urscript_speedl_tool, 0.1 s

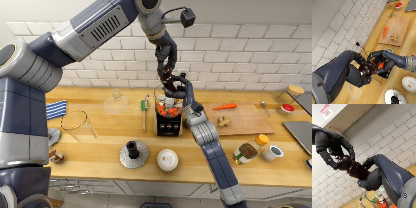R 53 323 425, -78 7 62, 56 -34 75, 35, tips 15 21 124, 23 71 125, 6 71 124, -10 43 56, -22 42 51. L 34 249 410, -6 99 -14, -56 -15 -81, 41, tips 17 -17 124, 24 -73 125, 6 -74 125, -10 -43 56, -22 -42 50. Base. Head 2 46. Camera 656, 0 72 69, 100 0 0

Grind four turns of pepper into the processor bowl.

speedl(in_tool([0.000, 0.000, 0.000, 0.00, 0.00, 0.00]), a=5) # right
rq_move(201) # right
set_thumb([0.000, 0.000, 0.000]) # right
set_index([0.000, 0.000, 0.000]) # right
set_middle([0.000, 0.000, 0.000]) # right
set_ring([0.000, 0.000, 0.000]) # right
set_little([0.000, 0.000, 0.000]) # right
speedl(in_tool([0.006, 0.005, 0.003, 0.15, -1.10, 1.89]), a=5) # left
rq_move(186) # left
set_thumb([0.000, 0.000, 0.000]) # left
set_index([0.000, 0.000, 0.000]) # left
set_middle([0.000, 0.000, 0.000]) # left
set_ring([0.000, 0.000, 0.000]) # left
set_little([0.000, 0.000, 0.000]) # left
set_base([0.000, 0.000, 0.00])
set_head([0.00, 0.00])
